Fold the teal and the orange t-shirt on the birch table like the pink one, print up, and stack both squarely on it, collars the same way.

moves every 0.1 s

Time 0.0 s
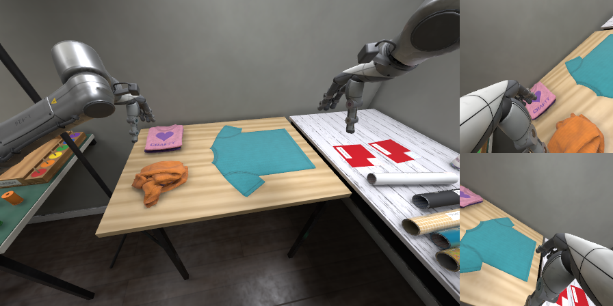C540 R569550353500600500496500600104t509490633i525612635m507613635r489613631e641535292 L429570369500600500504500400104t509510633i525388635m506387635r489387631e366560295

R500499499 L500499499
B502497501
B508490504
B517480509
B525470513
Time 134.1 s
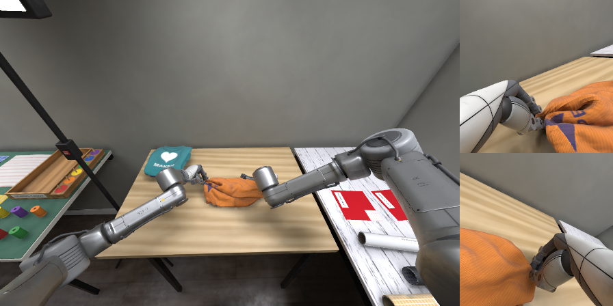C540 R541662379501600502548498587000t518546632i525561635m506563634r489559631e599563329 L469658387539591512490517402000t517458636i526444636m507445636r488449632e393618285

Rt501514494r500499500 Lt504471489
Rt501514494m500494498r500499500 Lt503473489i496518493m500504498
Rt501514494 Lt503473489
Rt501514494m500494498 Lt503474489
Rt501515494 Lt503473489
Rt501515494 Lt503473489
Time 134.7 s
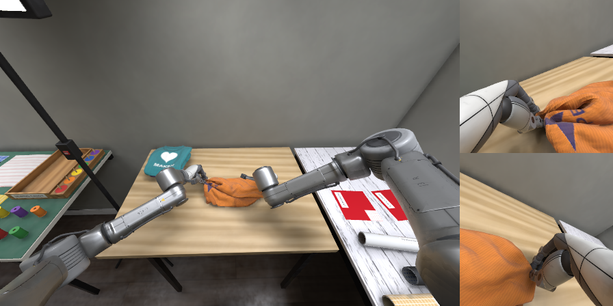C540 R541662379501600502548498587000t518546632i524561635m506562635r489558631e599563329 L469658387539591512490517402000t517456635i522441637m506451633r488449632e393618285

R501501499500499500500t501515494i499488496r500499500 L500498500t503473488
R501496500501498500500t501515494 L500492501t503473488
R500490503501497501500t501515493m500493497e500493501 L501487501t503473488
R500485504502497501500t501516493i498488495e501489501 L501484501t503473489
R500482504502497501500t501516493 L500483501t503473489
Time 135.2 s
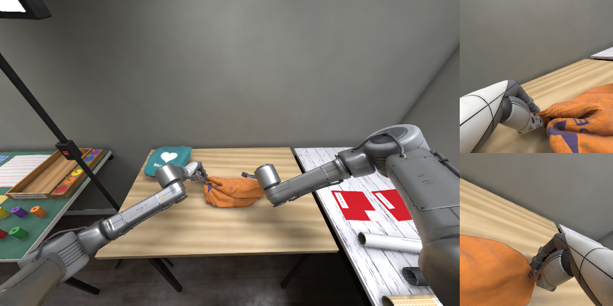C540 R541658380500600504545496589000t518546632i525561635m506562635r489557631e600561328 L469653387539591512490517402000t517456635i522441637m506451633r488449632e392616286

R499481504502496501500t501516494 L500482501t503473489
R499480504502496501500t501516493r500499500 L500481501t503473489
R500479503503496501500t501516493 L500480500t503473489
R500477503503495501500t501515493i498487495m500497499e507486497 L501478499t503473489e495489508
R501475502504494501500t501515494e509484496 L501476499501500500500t503473488e494490507
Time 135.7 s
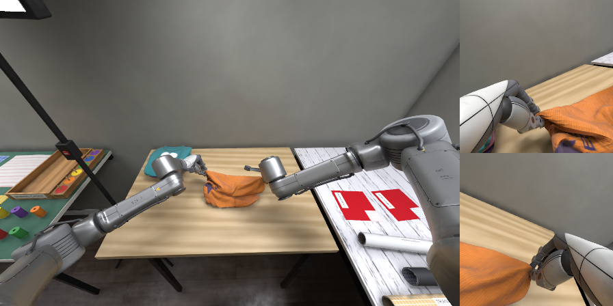C540 R541647383497600509537493593000t518548632i526561635m506556632r489556631e604554327 L469642388539591513490518402000t517456635i522441637m506451633r488449632e389612289

R501474501505494502500t501515494e511486494 L501475498502500500500t503473488e495492505
R501473501505494502500t501515494e513487493 L501474496503500499500t503473489e495492504
R501471501505493502500t501515494m500498500r500499500e514486492 L501473496t503473489e495491504
R501470501505492503500t501515494i497486495e515485490 L501472495502500500500t503473489
R501469501506492503500t501515494 L501471495503501500500t503473489
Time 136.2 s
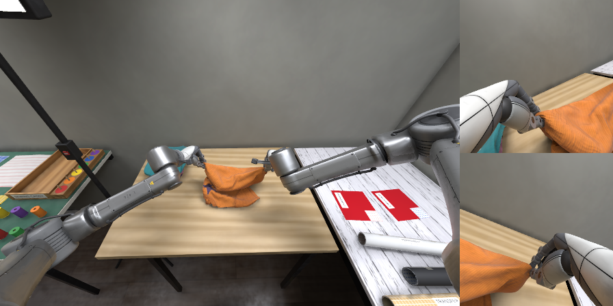C540 R541633384492598517526485595000t518549632i526561636m506556633r489555631e612545322 L470629387539591516490522403000t517456635i522441637m506451633r488449632e386607291

R501468500506493503500t501515493i496485494m500498499r500499500 L501471494503501499500t503473489
R501468500506493503500t501516493m500497499 L501471494503500499500t503473488
R501468500506492503500t501516493r500499500e514487487 L500470495t503473488
R501469499506492502500t501516493e514486487 L501470495502500500500t503473489
R501469499506493502500t501516493i497484494e511488488 L501471495503500500500t503473489
